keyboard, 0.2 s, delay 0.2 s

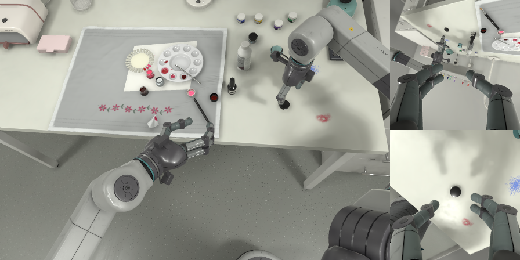R 213 769 461, 0 100 0, 65 0 76, 59, tips 0 -39 145, 12 37 146, -12 37 146. L -54 591 273, 57 43 70, -82 22 53, 43, tips 0 30 145, 12 -30 146, -12 -29 146. Camera 855, -9 91 41, 100 10 0

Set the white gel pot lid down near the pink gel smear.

-
